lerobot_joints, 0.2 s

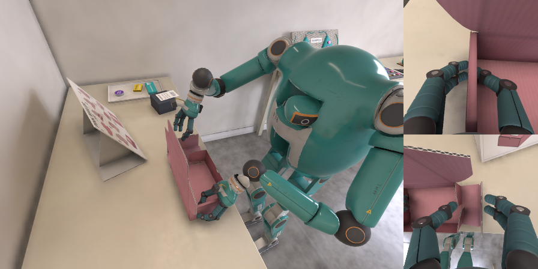R joints 45 34 -21 114 40 -109 136, 490 -178 154, 38 6 -92, 1 -100 -6, 50, tips 0 -34 146, 12 33 147, -12 33 147. L joints 32 28 -44 108 -3 -76 148, 514 109 29, 75 -2 -67, -2 -100 1, 5, tips 0 11 144, 12 -11 146, -12 -11 145. Torso joints 484. Base. Camera 677 429 699, -32 -68 -66, -92 38 4
{"right_j1.pos": 45.1, "right_j2.pos": 34.1, "right_j3.pos": -21.0, "right_j4.pos": 114.4, "right_j5.pos": 40.1, "right_j6.pos": -108.9, "right_j7.pos": 136.4, "right_grip.pos": 39, "right_thumb_x.pos": 0.0, "right_thumb_y.pos": -33.8, "right_thumb_z.pos": 145.7, "right_index_x.pos": 11.5, "right_index_y.pos": 33.0, "right_index_z.pos": 147.0, "right_middle_x.pos": -11.5, "right_middle_y.pos": 32.9, "right_middle_z.pos": 146.7, "left_j1.pos": 32.1, "left_j2.pos": 27.7, "left_j3.pos": -44.1, "left_j4.pos": 108.5, "left_j5.pos": -2.6, "left_j6.pos": -75.6, "left_j7.pos": 148.2, "left_grip.pos": 4, "left_thumb_x.pos": 0.0, "left_thumb_y.pos": 11.3, "left_thumb_z.pos": 143.8, "left_index_x.pos": 11.5, "left_index_y.pos": -10.7, "left_index_z.pos": 146.3, "left_middle_x.pos": -11.5, "left_middle_y.pos": -11.5, "left_middle_z.pos": 145.5, "t1.pos": 484.0, "forward.pos": 0.0, "left.pos": 0.0, "turn_left.pos": 0.0}

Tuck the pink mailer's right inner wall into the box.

{"right_j1.pos": 42.9, "right_j2.pos": 38.4, "right_j3.pos": -20.1, "right_j4.pos": 114.5, "right_j5.pos": 43.0, "right_j6.pos": -103.3, "right_j7.pos": 136.6, "right_grip.pos": 40, "right_thumb_x.pos": 0.0, "right_thumb_y.pos": -34.0, "right_thumb_z.pos": 145.6, "right_index_x.pos": 11.5, "right_index_y.pos": 33.1, "right_index_z.pos": 146.9, "right_middle_x.pos": -11.5, "right_middle_y.pos": 33.0, "right_middle_z.pos": 146.6, "left_j1.pos": 31.2, "left_j2.pos": 27.2, "left_j3.pos": -45.3, "left_j4.pos": 107.1, "left_j5.pos": -6.8, "left_j6.pos": -73.3, "left_j7.pos": 149.9, "left_grip.pos": 0, "left_thumb_x.pos": 0.0, "left_thumb_y.pos": 4.8, "left_thumb_z.pos": 141.2, "left_index_x.pos": 11.5, "left_index_y.pos": -2.7, "left_index_z.pos": 143.3, "left_middle_x.pos": -11.5, "left_middle_y.pos": -7.2, "left_middle_z.pos": 143.9, "t1.pos": 482.9, "forward.pos": 0.1, "left.pos": -0.1, "turn_left.pos": 0.0}
